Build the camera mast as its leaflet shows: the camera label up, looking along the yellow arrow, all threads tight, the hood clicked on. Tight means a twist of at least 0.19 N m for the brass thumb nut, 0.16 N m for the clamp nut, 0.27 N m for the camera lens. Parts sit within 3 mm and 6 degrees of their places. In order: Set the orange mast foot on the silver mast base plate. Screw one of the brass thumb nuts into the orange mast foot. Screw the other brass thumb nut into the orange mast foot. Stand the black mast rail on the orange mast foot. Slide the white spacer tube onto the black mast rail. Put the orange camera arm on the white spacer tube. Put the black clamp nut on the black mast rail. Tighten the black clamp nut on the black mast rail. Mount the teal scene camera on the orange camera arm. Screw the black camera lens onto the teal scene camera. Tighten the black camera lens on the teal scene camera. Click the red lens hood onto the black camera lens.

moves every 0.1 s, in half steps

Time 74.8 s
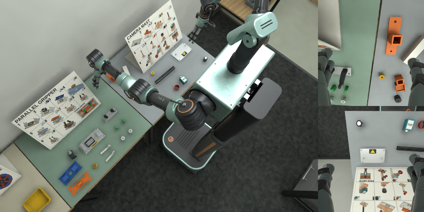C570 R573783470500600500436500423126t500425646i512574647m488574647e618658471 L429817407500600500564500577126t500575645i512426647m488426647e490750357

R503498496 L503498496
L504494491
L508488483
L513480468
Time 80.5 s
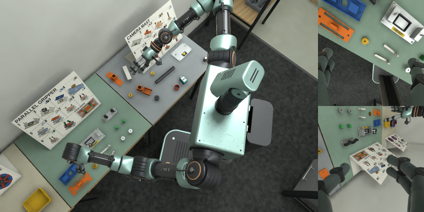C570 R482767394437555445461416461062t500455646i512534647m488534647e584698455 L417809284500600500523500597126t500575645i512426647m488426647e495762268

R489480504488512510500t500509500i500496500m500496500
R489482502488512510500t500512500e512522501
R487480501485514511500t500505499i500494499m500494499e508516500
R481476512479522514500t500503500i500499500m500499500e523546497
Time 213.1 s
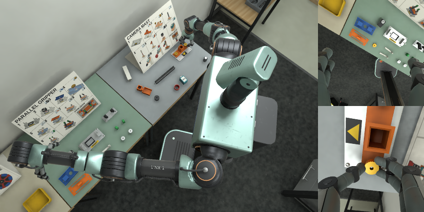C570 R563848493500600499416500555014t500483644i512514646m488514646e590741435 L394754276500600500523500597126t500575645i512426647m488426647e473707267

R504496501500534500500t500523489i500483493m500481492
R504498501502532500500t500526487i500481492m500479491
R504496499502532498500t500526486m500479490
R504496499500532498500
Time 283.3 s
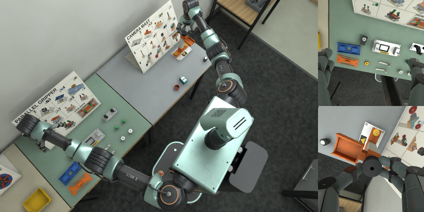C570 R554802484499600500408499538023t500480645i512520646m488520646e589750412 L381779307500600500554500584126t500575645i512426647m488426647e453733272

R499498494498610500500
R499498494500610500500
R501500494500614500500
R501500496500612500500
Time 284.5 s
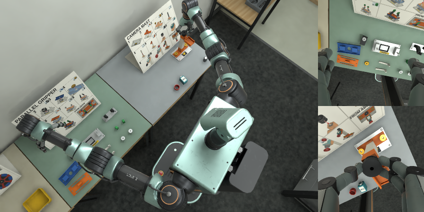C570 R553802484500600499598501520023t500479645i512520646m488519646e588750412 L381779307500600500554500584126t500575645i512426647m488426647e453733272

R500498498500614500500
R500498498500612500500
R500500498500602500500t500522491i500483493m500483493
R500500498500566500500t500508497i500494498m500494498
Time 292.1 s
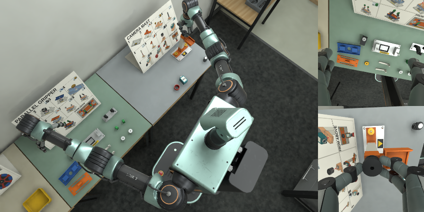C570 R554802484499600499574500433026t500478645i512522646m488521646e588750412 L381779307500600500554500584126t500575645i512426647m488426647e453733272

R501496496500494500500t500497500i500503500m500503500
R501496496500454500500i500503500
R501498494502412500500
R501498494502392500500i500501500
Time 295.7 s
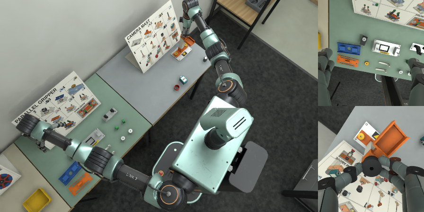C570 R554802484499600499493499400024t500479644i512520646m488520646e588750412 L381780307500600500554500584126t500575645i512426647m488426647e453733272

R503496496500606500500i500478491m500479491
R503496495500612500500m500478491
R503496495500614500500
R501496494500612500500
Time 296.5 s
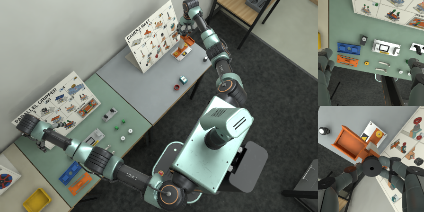C570 R554802484499600499402499517023t500479644i512520646m488520646e589750412 L381779307500600500554500584126t500575645i512426647m488426647e453733272

R499496494500612500500
R499496494500612500500
R501496494500610500500
R501496494500612500500
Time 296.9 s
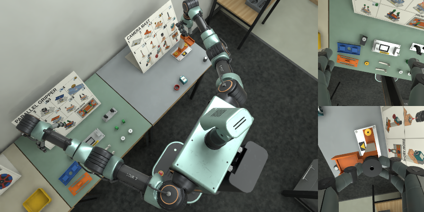C570 R554802484499600499449500586023t500479644i512520646m488520646e589751412 L381779307500600500554500584126t500575645i512426647m488426647e453733272

R501496496500610500500
R499496496498614500500
R499496496498614500500
R499496496500614500500
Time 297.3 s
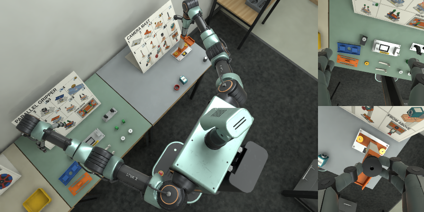C570 R554802484499600499530501595023t500479644i512520646m488520646e589751412 L381779307500600500554500584126t500575645i512426647m488426647e453733272

R499496496500612500500
R501496496500612500500
R500496498500612500500
R500496498500612500500
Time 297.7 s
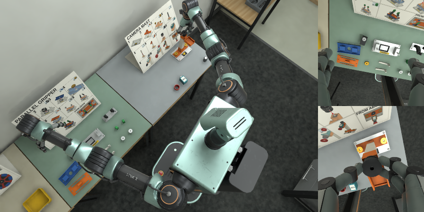C570 R554802484499600500591501541023t500479644i512520646m488520646e588751412 L381779307500600500554500584126t500575645i512426647m488426647e453733272

R500496498500614500500
R501496496500612500500
R503496496500610500500
R502496498500604500500t500521491i500483494m500483494
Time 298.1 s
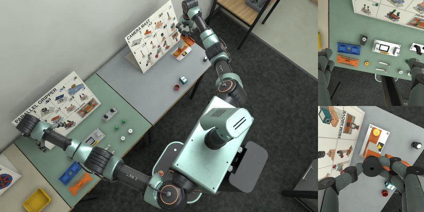C570 R554802484500600500591500458023t500479644i512520646m488520646e588751412 L381779307500600500554500584126t500575645i512426647m488426647e453733272

R502496498500566500500t500507498i500494499m500494499
R501496496500524500500t500499500i500501500m500501500
R501496496500506500500t500498500i500502500m500502500
R501498496500494500500t500497500i500503500m500503500
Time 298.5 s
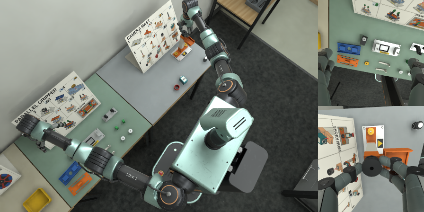C570 R554802484500600499574500432028t500477645i512522647m488522646e587750412 L381779307500600500554500584126t500575645i512426647m488426647e453733272

R501498496500456500500i500503500m500503500
R501496494502414500500t500498500
R501496494502396502500t500499500
R503496495500390500500i500501500m500501500
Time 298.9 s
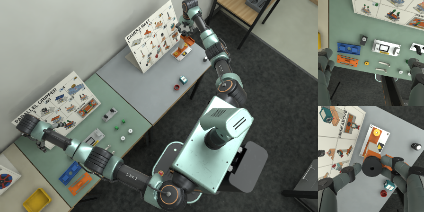C570 R554802484499600500598501480033t500475645i512525647m488524647e588750412 L381780307500600500554500584126t500575645i512426647m488426647e453733272

R501496494500390500500t500499500i500501500m500502500
R499498494500390500500t500498500i500501500
R501498494502390500500i500501500
R503496495502394502500i500501500
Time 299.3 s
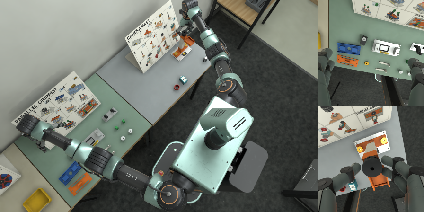C570 R553802484500600500581501559036t500473645i512526647m488526647e588751412 L381780307500600500554500584126t500575645i512426647m488426647e453733272

R503496495500392500500
R503498495500390500500
R501498496500390500500
R503496496502392500500
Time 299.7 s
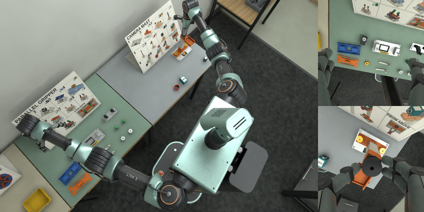C570 R554802484500600499512501599036t500473645i512526647m488526647e589751412 L381779307500600500554500584126t500575645i512426647m488426647e453733272

R501496496500390500500
R503496496500392500500
R503498496500392502500
R503498496502398500500t500503501i500496500m500496500
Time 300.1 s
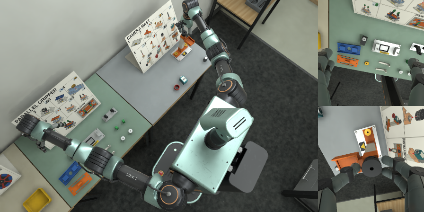C570 R554802484499600499434500575036t500473645i512526647m488526647e589750412 L381779307500600500554500584126t500575645i512426647m488426647e453733272

R501496496502438500500t500504501i500495500m500495500
R503496496500476500500t500504500i500495500m500495500
Rt500505500i500495500m500495500
Rt500506500i500495500m500495500
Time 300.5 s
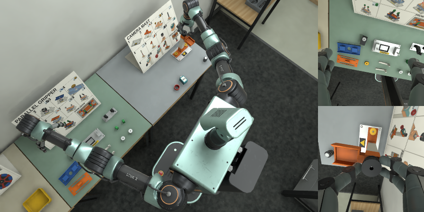C570 R554802484499600499415500553028t500477646i512521647m488521647e589750412 L381779307500600500554500584126t500575645i512426647m488426647e453733272

Rt500501500i500499500m500499500
Rt500512496i500491497m500491497
R501498496500508500500t500522490i500483493m500483493
R499498496500546500500t500530485i500477490m500477490
R499496494500584500500t500528486m500478491
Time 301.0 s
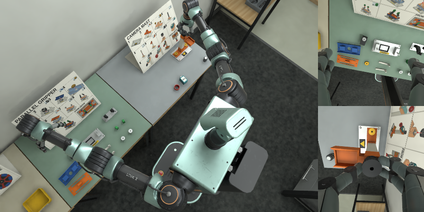C570 R554802484499600499425500566024t500479645i512520646m488520646e589750412 L381779307500600500554500584126t500575645i512426647m488426647e453733272

R501496494500600500500t500528486i500477491m500477491
R501496496500606500500
R499496496500606500500
R499496496500606500500
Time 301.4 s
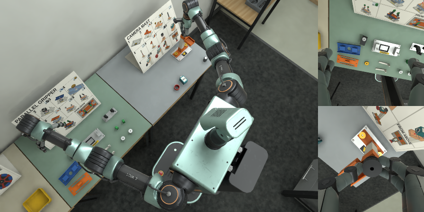C570 R554802484499600499493501600023t500479645i512520646m488520646e589751412 L381779307500600500554500584126t500575645i512426647m488426647e453733272

R501496496500604500500
R501496496500602500500
R501496496500574500500
R501496496500548500500
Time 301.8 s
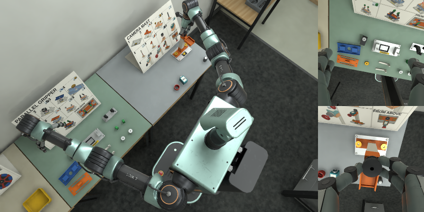C570 R554802484499600500559501580023t500479645i512520646m488520646e589751412 L381779307500600500554500584126t500575645i512426647m488426647e453733272

R501496496500538500500
R501496496500534500500
R501496496500532500500
R501496496500534500500
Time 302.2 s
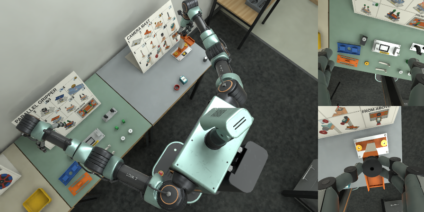C570 R554802484500600500579501561023t500479645i512520646m488520646e588751412 L381779307500600500554500584126t500575645i512426647m488426647e453733272

R501496496500534500500
R501496496500534500500
R501496496500534500500
R501496496500532502500
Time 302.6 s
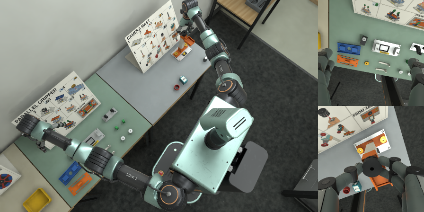C570 R554802484500600500592500539023t500479645i512520646m488520646e588751412 L381779307500600500554500584126t500575645i512426647m488426647e453733272

R501496496500524502500
R501496496500492500500
hold
hold
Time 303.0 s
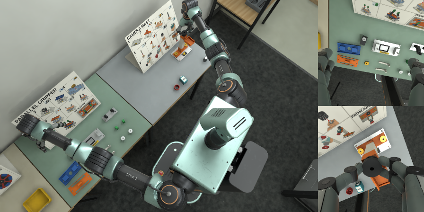C570 R553802484500600499593501537023t500479645i512520646m488520646e588750412 L381779307500600500554500584126t500575645i512426647m488426647e453733272

hold
hold
R501496494500512500500
R501496494500522500500
R501496496502526500500
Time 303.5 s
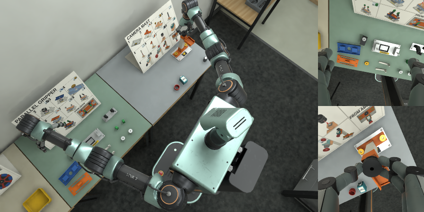C570 R553802484500600499596500529023t500480645i512520646m488520646e588751412 L381779307500600500554500584126t500575645i512426647m488426647e453733272

R501496496502526500500
R501496496500516500500
hold
hold
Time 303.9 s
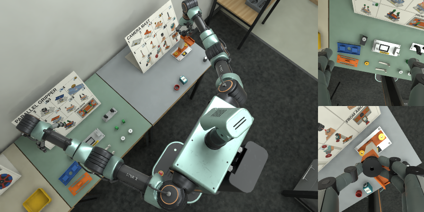C570 R553802484500600500598500518023t500480645i512520646m488520646e588751412 L381779307500600500554500584126t500575645i512426647m488426647e453733272

R501496496500494500500
R501496496500488500500t500521491i500483494m500482494
R501496496500492500500t500508497i500494498m500494498
Rt500499500i500501500m500501500
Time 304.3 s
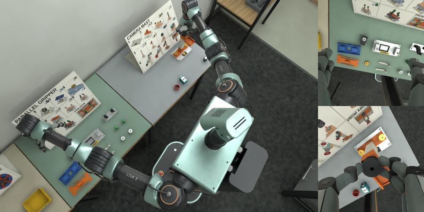C570 R553802484500600500597500524024t500479645i512520646m488520646e588751412 L381779307500600500554500584126t500575645i512426647m488426647e453733272

Rt500498500i500502500m500502500
Rt500497500i500503500m500503500
Rt500496500i500504500m500504500
Rt500494500i500506500m500506500
Rt500496500
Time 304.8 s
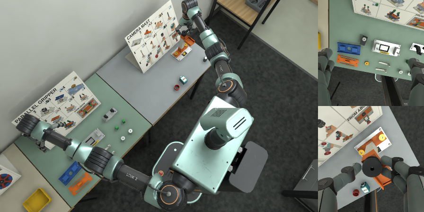C570 R553802484500600499597500524035t500474645i512525647m488525647e588750412 L381779307500600500554500584126t500575645i512426647m488426647e453733272

Ri500503500m500503500
Rt500499500m500501500
hold
hold
R503482495
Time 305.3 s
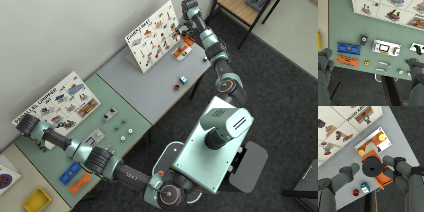C570 R553802484500600499597500524040t500471645i512528647m488528647e588750412 L381779307500600500554500584126t500575645i512426647m488426647e453733272

R501466494502498500500
R502454492504494499500
R501448488509490496500t500496500i500504500m500503500
R501466476519480490500
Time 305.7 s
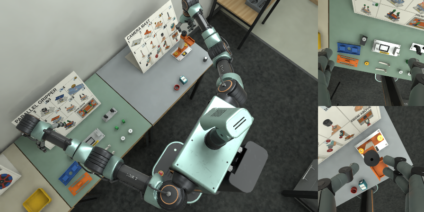C570 R553792483503600506595496530043t500469645i512530647m488529647e591750412 L381779307500600500554500584126t500575645i512426647m488426647e453733272

R500494461526470485500i500503500m500503500
R500516443526464483500
R502528425520462484500
R499538416513466488500
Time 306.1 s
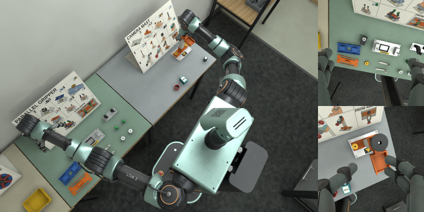C570 R554797470511596525582477552047t500467645i512531647m488531647e608754407 L381779307500600500554500584126t500575645i512426647m488426647e453733272

R496544413503472495500
R491550414496476499500
R491554416491482502500
R495554417487488503500
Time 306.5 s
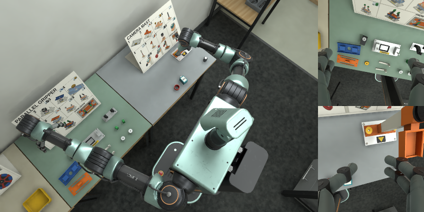C570 R552809451507597524572478566047t500467645i512531647m488531647e619755402 L381780307500600500554500584126t500575645i512426647m488426647e453733272

R499554416485490505500
R505552417485494505500
R511556417482500506500
R518558422480506506500
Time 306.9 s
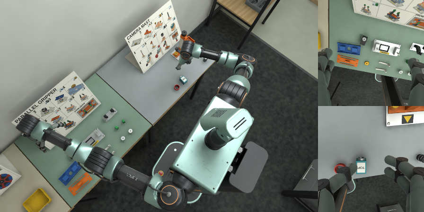C570 R553822433503599512571489569047t500467645i512531647m488531647e625756398 L381779307500600500554500584126t500575645i512426647m488426647e453733272

R523560429480510506500
R519556449482514506500
R515552466487512505500
R510536484493506503500
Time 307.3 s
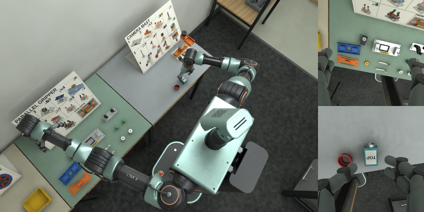C570 R557835423500600501577500564047t500467645i512531647m488531647e629759393 L381779307500600500554500584126t500575645i512426647m488426647e453733272

R504520493498502500500
hold
hold
R502498498500500500500
R502498498
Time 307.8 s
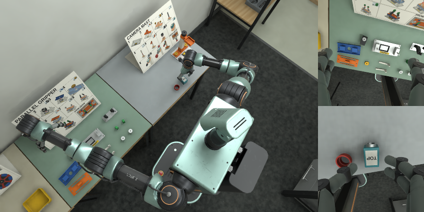C570 R557836423500600500577500563047t500467645i512531647m488531647e629762391 L381779307500600500554500584126t500575645i512426647m488426647e453733272

hold
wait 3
R502498500
hold
hold
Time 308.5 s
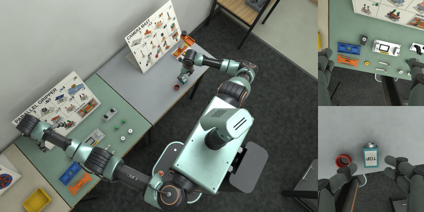C570 R557837423500600500577500563047t500467645i512531647m488531647e629762391 L381779307500600500554500584126t500575645i512426647m488426647e453733272

hold
R502506498
R502518498
R501530496
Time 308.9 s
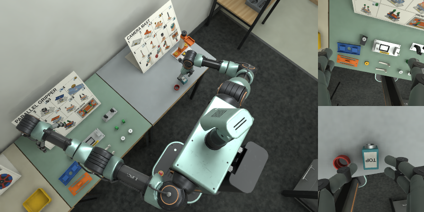C570 R558840423500600500577500563047t500467645i512531647m488531647e628764390 L381779307500600500554500584126t500575645i512426647m488426647e453733272

R501536496
R500534498
R500530498
R500520498
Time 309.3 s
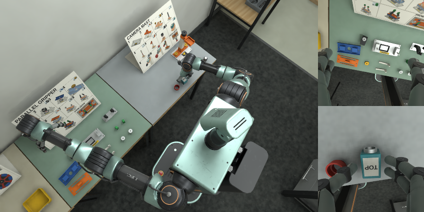C570 R557847423500600500577500563047t500467645i512531647m488531647e625770384 L381779307500600500554500584126t500575645i512426647m488426647e453733272

R502510498
hold
hold
R500498498t500504500i500496500m500496500
Ri500495500m500495500
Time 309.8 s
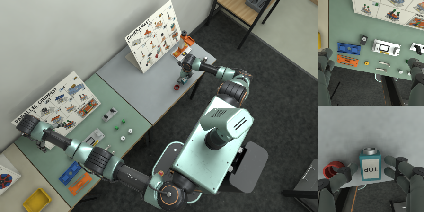C570 R557848423500600500577500563044t500469645i512530647m488530647e625772384 L381779307500600500554500584126t500575645i512426647m488426647e453733272

Rt500504500i500495500m500495500
Rt500504500i500495500m500495500
Rt500504500i500495500m500495500
Rt500504500i500495500m500495500
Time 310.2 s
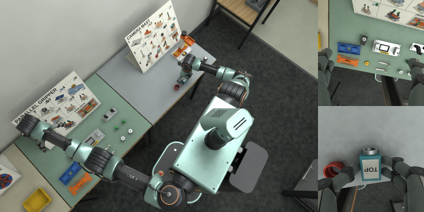C570 R557848423500600500577500563033t500474645i512524647m488524647e624772384 L381779307500600500554500584126t500575645i512426647m488426647e453733272

Rt500504500i500495500m500495500
Rt500500501i500499500m500499500
Rt500511497i500492498m500492498
Rt500522491i500484494m500484494
Rt500529486i500477491m500477491
hold
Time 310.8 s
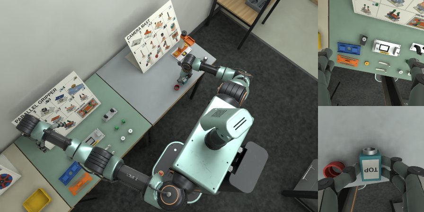C570 R557848423500600500577500563028t500477645i512522646m488522646e624772384 L381780307500600500554500584126t500575645i512426647m488426647e453733272

Rt500528487i500476491m500476491
hold
Rt500527488
R500494498
R500480498
R500460500500498500500
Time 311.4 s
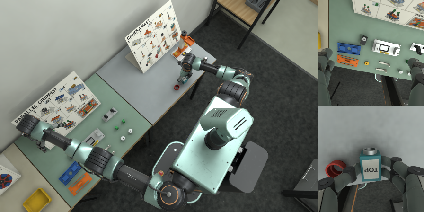C570 R557846423500600500577500563028t500477644i512522646m488522646e625771384 L381780307500600500554500584126t500575645i512426647m488426647e453733272

R498436508502486498500
R496420520506466499500
R492416539509438496500
R490418555512412492500
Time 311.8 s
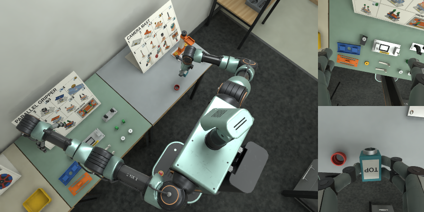C570 R556829430501600506550494586028t500477644i512522646m488522646e627759394 L382779307500600500554500584126t500575645i512426647m488426647e453733272

R490422565513400488500
R493424570511396486500
R498430567508398483500
R503436564506400483500
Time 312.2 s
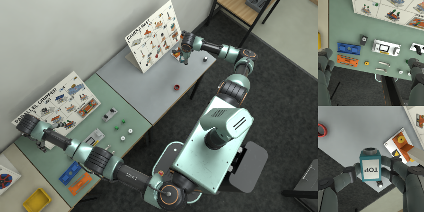C570 R554814446504599515473486595028t500477644i512522646m488522646e624751402 L381779307500600500554500584126t500575645i512426647m488426647e453733272

R504442558501402484500
R505448552499406484500
R506454548497406483500
R509458545495410485500
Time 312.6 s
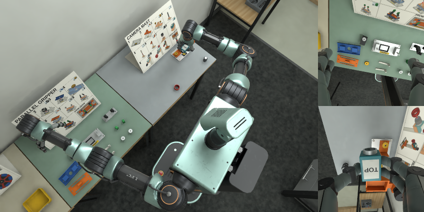C570 R555803458504599516416494554028t500477644i512522646m488522646e621747406 L381779307500600500554500584126t500575645i512426647m488426647e453733272

R511462543493412486500
R516462542490412488500
R520464541490410490500
R525466538491412494500
